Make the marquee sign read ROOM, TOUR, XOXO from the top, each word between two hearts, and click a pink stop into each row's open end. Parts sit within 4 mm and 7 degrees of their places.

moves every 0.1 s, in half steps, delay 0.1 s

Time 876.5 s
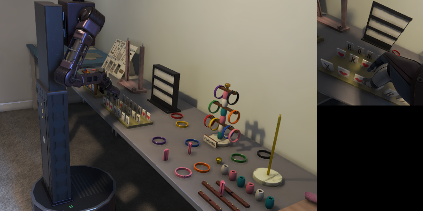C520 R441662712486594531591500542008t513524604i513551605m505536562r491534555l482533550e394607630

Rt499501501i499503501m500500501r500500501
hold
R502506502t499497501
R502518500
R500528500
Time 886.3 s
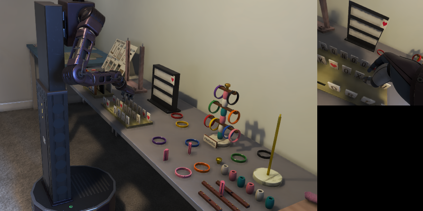C520 R461654689487594532591499542007t513525604i513553605m505536562r492534555l482533550e409600613

R467540490
R488528498
R496516501
hold
hold
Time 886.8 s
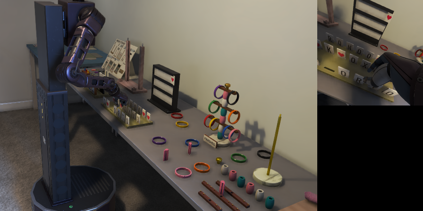C520 R455662687486594532591500542007t513525604i513553605m505536562r492534555l482533550e401598613

hold
R502500502
hold
R504502503
R506502503
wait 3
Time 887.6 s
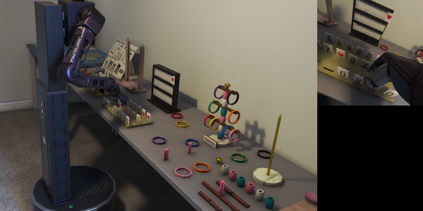C520 R455662687486594532591500542007t513525604i513553605m505536562r492534555l482533550e402598613

R500510502
R500522502
R499532504498500500500
R500536502
R500534502
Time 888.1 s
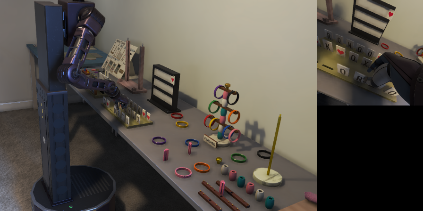C520 R455667687486594531591500542007t513525604i513553605m505536562r492534555l482533550e402599614

R500528502t500505500i500496500
R499518504
R500510502i500496500
Rt500504500i501496500
Rt500504500i501496500
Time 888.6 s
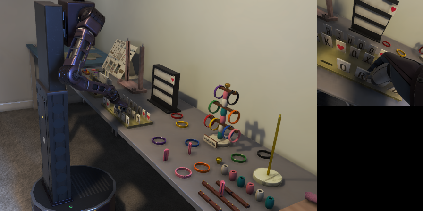C520 R455672687486594531591500542000t513530604i513549605m505536562r492534555l482533550e403601617

Rt500504500i501496500
Rt500505500i500496500
Rt500503499i500497499
R500490502t501506497i501493497m500500498r500500498l500500498
R500474502m500500497l501500498
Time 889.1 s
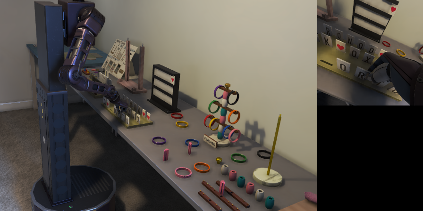C520 R455672687486594531591500542000t513533605i514546606m505536562r492534555l482533550e403601617

R500452502t501508498i501492498r500500497
R500432502i501493498m500500497l501500498
R511424506m500500497r500500498
R529426509r500500498l500500498
R556438516
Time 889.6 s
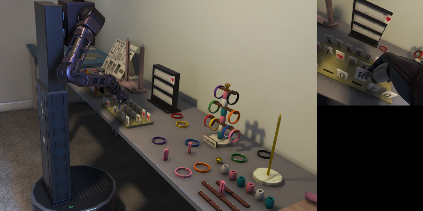C520 R456657687486594531591500542000t513533605i514545606m505536557r492534552l483533547e402598613

R581448523502502500500m500501498r500500498l500500498
R599456528
R606460530502502500500
R606464530
R606464530502502500500r499501499l500501499
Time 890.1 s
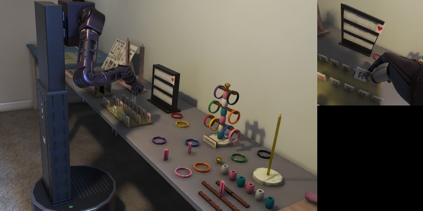C520 R478645693486594532591500541000t513533605i514546606m505537555r492534550l482533545e421602614

R605462527
R607462528502504500500
R604464529
R604464531
R604464533500502498500
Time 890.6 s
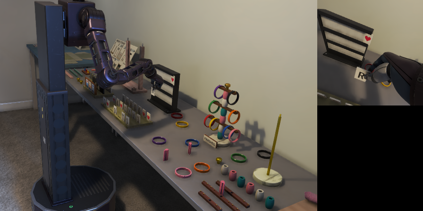C520 R505636700486593534592500539000t513533605i514546606m505537555r491535549l482534544e445604623

R603466537
R600470543502502498500
R593474547
R579480547
R558486539
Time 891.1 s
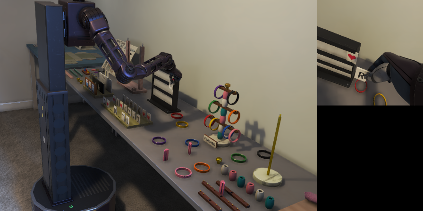C520 R531628710486593535592499538000t513534605i514546606m505537555r491535549l482534544e465601638

R536492527
R518494515
R507496507
hold
R498500502
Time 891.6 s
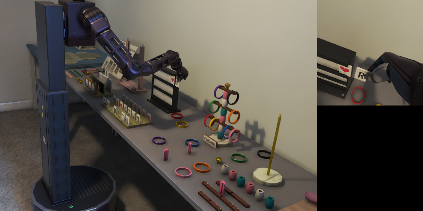C520 R538627715486593535592499538000t513534605i514546606m505537555r491535549l482534544e472598647

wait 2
R498498502
hold
R496496501
hold
R496498499
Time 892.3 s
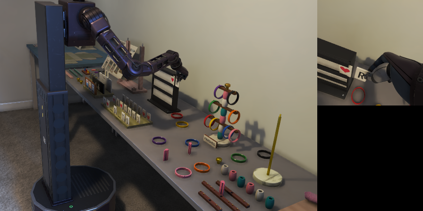C520 R538627715487593535592499538000t513534605i514546606m505537555r491535549l482534544e472598647

hold
hold
R492498509
R487498516500500498500
R484498523
R483498527500500498500
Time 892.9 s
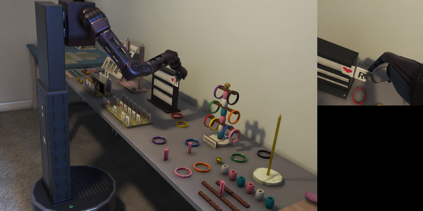C520 R536627717487593535592498538000t513534605i514546606m505537555r491535549l482534544e472599647

R480498531
R480500531
R482500529
R485500526
R489500516
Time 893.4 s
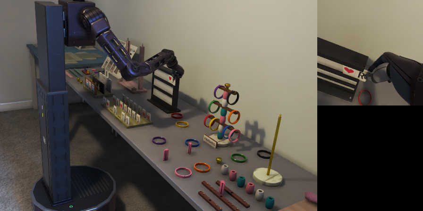C520 R532627724488593535592498538000t513534605i514546606m505537555r491535549l482534544e470601651

hold
hold
hold
hold
hold
hold
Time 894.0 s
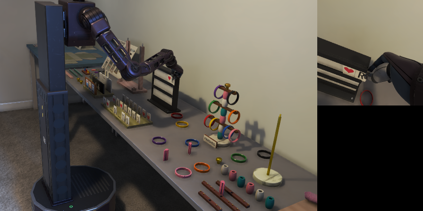C520 R531627725488593535592498538000t513534605i514546606m505537555r491535549l482534544e470601653

R498500502t500506498i501494498
R498502502t500502499i500498499
Rt500499500i500501500
Rt500497500i499503500
R498500500t500495500i499505500
R501500496t500492500i499508500m500500502r500499502l500500501
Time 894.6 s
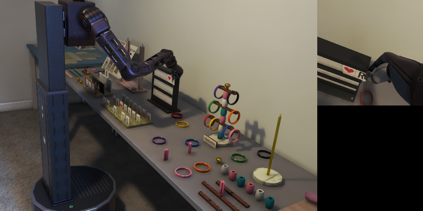C520 R531627725488593535592498538000t512532605i513547606m505537555r491535549l482534544e470601653

R509498481t500494500m500501503r500498503
R512498466i500503500m500499505r500499505l500499504
R493502452t500499500m500499504
R461510446i500499500m500499503r500501503
R424520448m500500502l500500501
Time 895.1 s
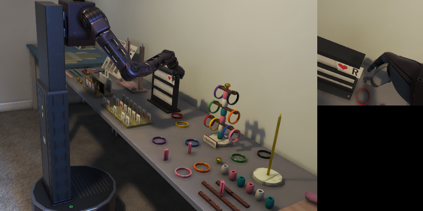C520 R533627719488593535592498538008t512525605i513554606m506537560r491533553l482533547e469601648

R400526455t500501500l500500501
R388532465498498500500r500500501l500500501
R383536473
R384538481498498502500l501500501
R385540485498498502500
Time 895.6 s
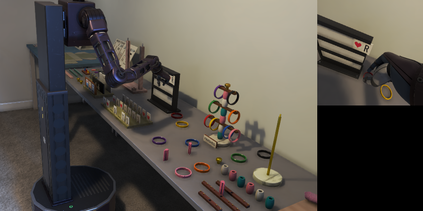C520 R509634708488593534592497539007t512526605i513553606m506537562r492534555l482533549e452606631

R385540485
R383540485498498502500
R383540485498496502500
R384540487
R384540487
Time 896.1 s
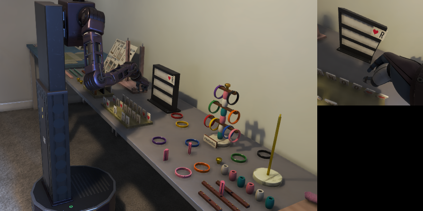C520 R480644704487594533592499540007t512526605i513553606m506537562r492534556l482533550e428608623

R386540487498498502500
R395546487
R406550489498498502500e420476492
R432548492e446484496
R462540497
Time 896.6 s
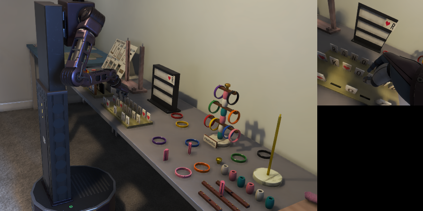C520 R453655700486594531591500542007t512526605i513553606m506537562r492534556l482533550e403603620

R486528499
R496518501
hold
hold
hold
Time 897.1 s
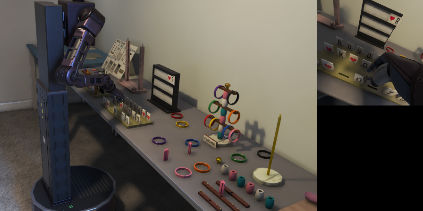C520 R447662699486594531591500542007t512526605i513553606m506537562r492534556l482533550e399603620

hold
hold
R504502503
hold
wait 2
R502512502
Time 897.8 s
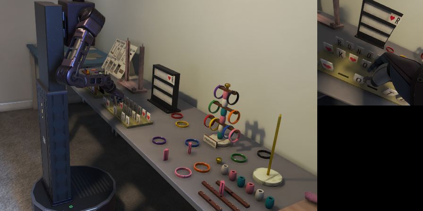C520 R448662699485594531591500542007t512526605i513553606m506537562r492534556l482533550e399603620

R502522502
R502532502
R502536502
R500534502
R500528502t500506500i500494500
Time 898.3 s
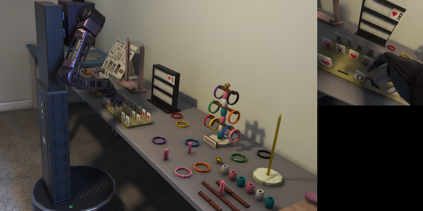C520 R448669699485594531591500542007t512526605i513553606m506537562r492534556l482533550e400604622

R500518502
R500510502t500506500i501494500
Rt500506500i501493500
Rt500506499i501494499
R502500502t501505498i501495498
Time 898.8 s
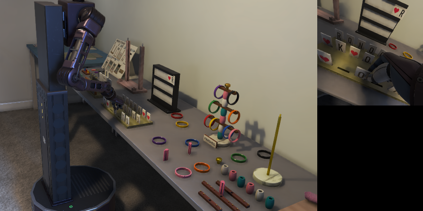C520 R448672699485594531591500542000t512532605i514546606m506537562r492534556l482533550e400605623

Rt501507497i501493497m500500498r500500498l500500498
Rt501507497m500500497
R500490502t501508498i501492498r500500497
R500472502m500500497l500500498
R500448502
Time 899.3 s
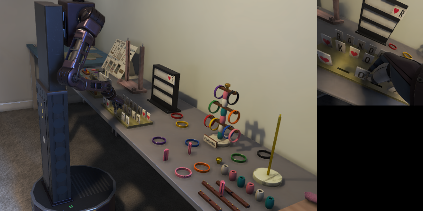C520 R448670699485594531591500542000t513533605i514546606m506537559r492534553l482533548e400605623

R500430502m500500497r500500498l500500498
R514422503
R536426505
R564438508t501508497m500501499r500501498l500501499
R592450509502500498500e591514492
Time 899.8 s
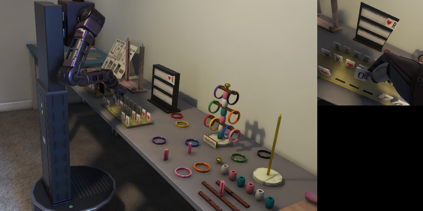C520 R452653699486594531591500542000t512533605i514545606m506537556r492534551l482533546e401603619

R608460510e606514499
R612464510502502500500e607510505
R614464511
R614464511502502500500
R614464509502502498500
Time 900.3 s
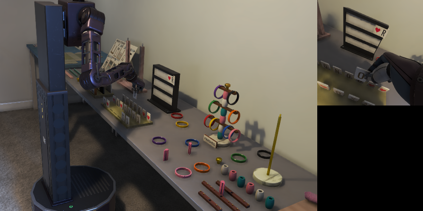C520 R479643702486593533591500541000t512533605i514545606m506538555r492534549l482534545e426606620

R612464508
R612464508500504498500
R614464511
R611466514502502500500
R610466520
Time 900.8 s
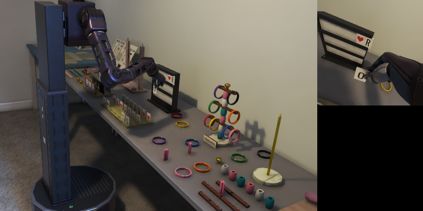C520 R508634704487593534592499539000t512533605i514545606m506538555r492534549l482534545e450603625

R608468530502502498500
R603472539500502498500
R586478542
R562484540
R539492532
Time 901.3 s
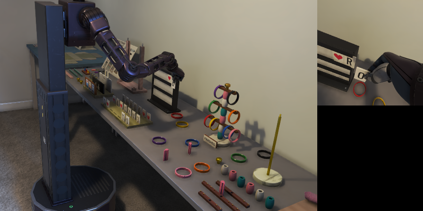C520 R534628712487593535592499539000t512533605i514545606m506538555r492534549l482534545e469599640

R519496518
R507498507
hold
hold
hold
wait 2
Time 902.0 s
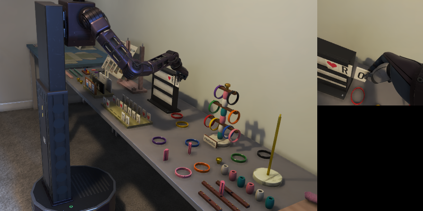C520 R538627715487593535592498538000t512533605i514545606m506538555r492534549l482534545e473597646

R496498501
R494498501
hold
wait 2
R495496507503502496500
R489496514505502493500
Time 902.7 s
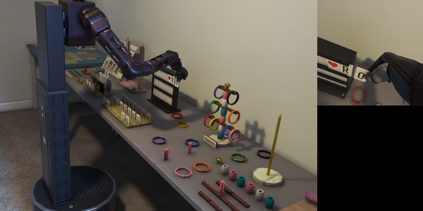C520 R538627715488593535592498538000t512533605i514545606m506538555r492534549l482534545e472597646

R484496523
R481498527
R480500531
R482500531
R482500529
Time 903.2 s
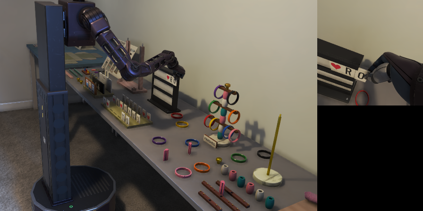C520 R534626721491592537593494537000t512533605i514545606m506538555r492534549l482534545e470600648

R483500525
R489500516
hold
hold
hold
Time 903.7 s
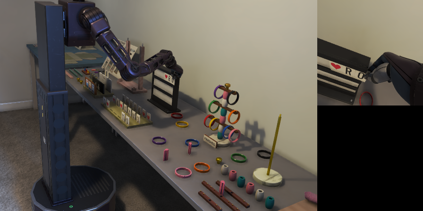C520 R532627725490592537593495537000t512533605i514545606m506538555r492534549l482534545e470601651

R498500502t501504499i501496499
R495502503t499500500i500499500
Rt500498500i500502500
R498500502t500496500i499504500
R500500498t501492499i499509499m500500502r500500502l500500501
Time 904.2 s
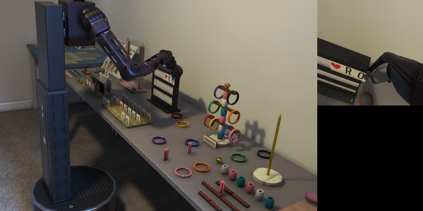C520 R531627725491592537593494537000t512531605i514546606m506538555r492534549l482534545e470601651

R503500494i499511498m500499504r500500503l500499503
R509498481t500496500i499508498m500499505r500500503
R510498465t500499500i500502499r500500503l501499503
R493504452i500499501m500500503
R465510445i500498501r500500502
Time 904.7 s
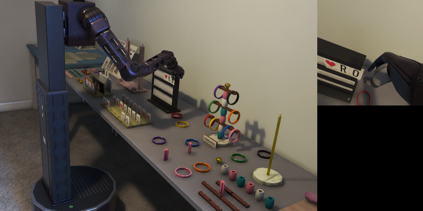C520 R533627720490592537593495537008t513525604i513555605m506537560r492534553l482533548e470600648

R434518441l500500501
R414526437l500500501
R406532434500498502500
R407536430498498502500
R413538429498498502500
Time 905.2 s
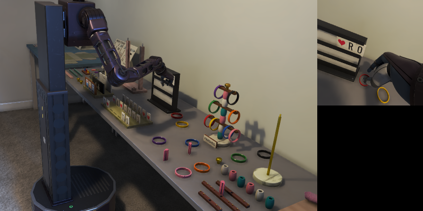C520 R515633704490592537592495538007t513525604i513553606m506537562r492534555l482533550e457602630

R416540428496496501500
R416540426
R416540426497498504500
R416540426497498504500
R416542426495496503500
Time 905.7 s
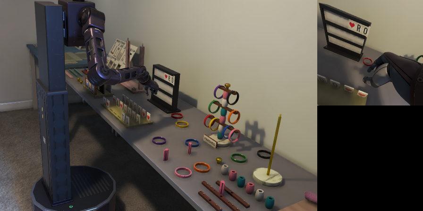C520 R494643685488593535592497539007t513525604i513553606m506537562r492534555l482533550e437597611

R416542426
R420542428496498501500
R425546431
R434550441498498502500
R453548459
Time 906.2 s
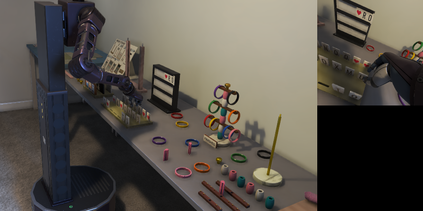C520 R474654667487594532591498541007t513525604i513553606m506537562r492534555l482533550e420585599

R473542479498498502500
R491528494498500502500
R498514500
R502506502
hold
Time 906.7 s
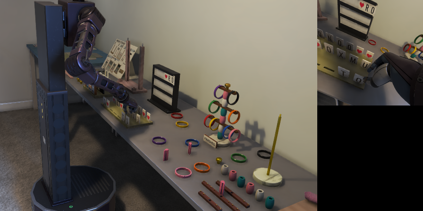C520 R469662662486594531591500542007t513525604i513553606m506537562r492534555l482533550e416584598

R500500502
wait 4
R503500505
hold
hold
hold
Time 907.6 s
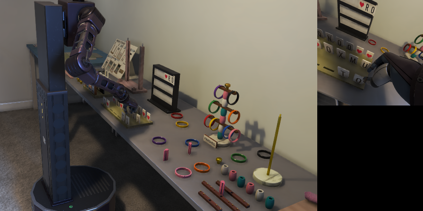C520 R469662662486594531591500542007t513525604i513553606m506537562r492534555l482533550e417584598

R500512502
R500524502
R500532502
R502534502
R500534502
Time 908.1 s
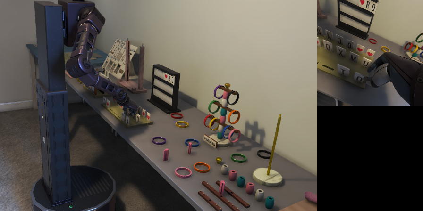C520 R469666662486594531591500542007t513525604i513553606m506537562r492534555l482533550e417586599

R500528502t500504500i501494500
R500518502
R500510502t500504500i501493499
Rt500504500i501493499
Rt500504500
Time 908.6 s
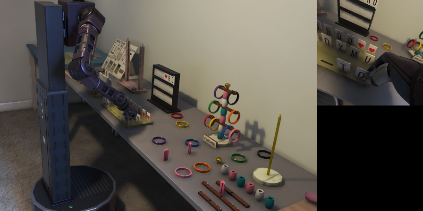C520 R469672662486594531591500542001t513529604i514548606m506537562r492534555l482533550e419589601

Ri500496500
Rt500502499i500498499
Rt500506498i501494497m500500498r500500499l500500499
R500490502i501494497m500500497r500500498l500500498
R502474502t501510497i501494498
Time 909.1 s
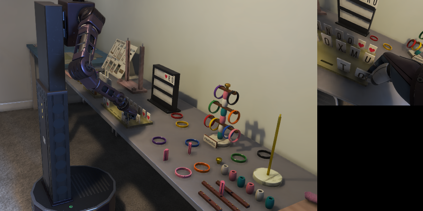C520 R469672662486594531591500542000t513530605i514542605m506537561r492534555l482533550e419589601

R502452502t501510498m500500497r500500498l501500498
R500432502r500500498l501501498
R507424507m500500497r500500498
R521426520
R542436536502500500500t501509497m500500498r500500498l500500498
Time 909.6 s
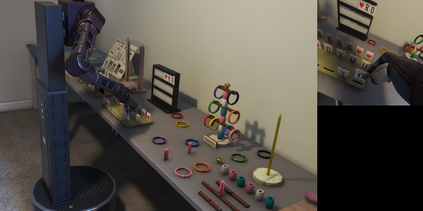C520 R470659662486594531591500542000t513530605i514542605m506537557r492534552l483534546e416583598

R566446553502502500500
R580456563502502500500
R585460568502502500500
R585462568i501495498r500501499l500501500
R585462566502502498500
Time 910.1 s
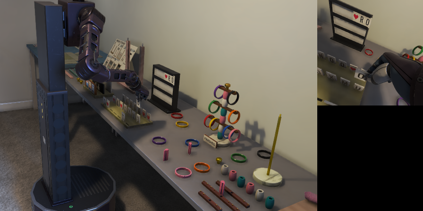C520 R485646675486594532591500541000t513530605i514542605m506537555r492534550l482534545e429588601

R585462566502502498500
R583462568502502498500
R585462568502502498500
R585462568
R587462569502502498500
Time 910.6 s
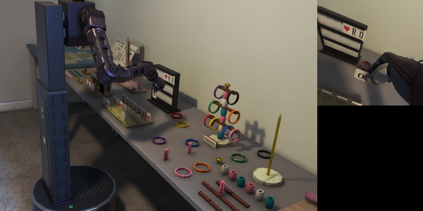C520 R507637692487593534592499540000t513530605i514542605m506537555r492535549l482535545e449596615

R587464569
R585470566
R583474566500502498500
R571478558
R553484544
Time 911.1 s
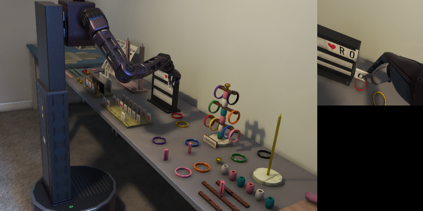C520 R529629708487593535592498539000t513530605i514542605m506537555r492535549l482535545e467598635

R534492527
R520496514
R507498505
R502498502
R498498502
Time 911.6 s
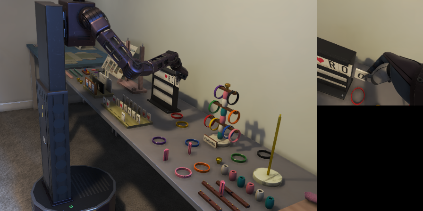C520 R538627715488593535592498538000t513530605i514542605m506537555r492535549l482535545e473596644

hold
Rt502510497i500496499
hold
hold
hold
R496498499
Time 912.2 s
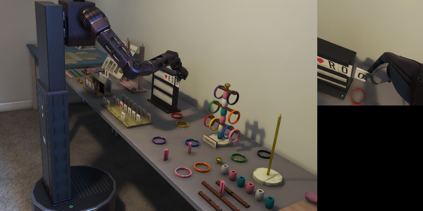C520 R538627715488593535592497538000t513531605i514543606m506537555r492535549l482535545e473596644

Ri501493498
hold
hold
R495498507497498504500
R493498517495496507500
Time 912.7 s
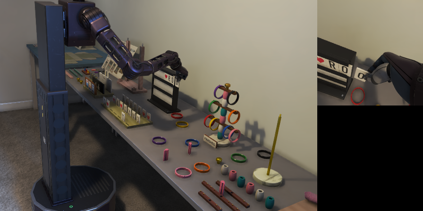C520 R538627715488593535592498538000t513531605i514543606m506537555r492535549l482535545e473596644

R489498526
R484498532
R480498533
R480498531
R480500529
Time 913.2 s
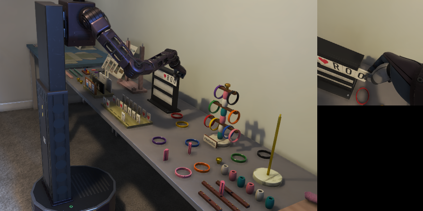C520 R534627721484593533592501540000t513531605i514543606m506537555r492535549l482535545e474597649

R483500525
R489500516
hold
hold
hold
R497500504t501504499i501497499
